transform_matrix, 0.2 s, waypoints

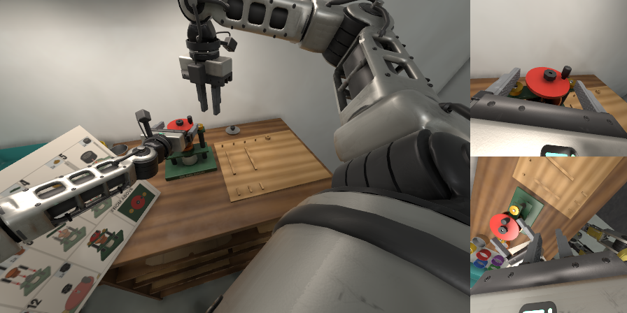R 435 -290 294, 1 0 -100, -94 -33 -1, 28. L 559 -239 200, 64 -75 -17, -76 -65 0, 108. Base. Head -44 44. Camera 99 -58 501, 52 -50 -69, -70 -72 0
right matrix: 0.330 -0.944 0.012 0.435 -0.944 -0.330 0.001 -0.290 0.003 -0.012 -1.000 0.294; gripper: 0.028
left matrix: 0.112 -0.764 0.636 0.559 -0.133 -0.646 -0.752 -0.239 0.985 -0.001 -0.174 0.200; gripper: 0.108
base: 0.000 0.000 0.000
head: -0.769 0.768

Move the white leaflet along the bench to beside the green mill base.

right matrix: 0.370 -0.929 0.001 0.420 -0.929 -0.370 0.004 -0.293 -0.003 -0.003 -1.000 0.297
left matrix: 0.112 -0.763 0.636 0.545 -0.133 -0.646 -0.752 -0.221 0.985 0.000 -0.174 0.209
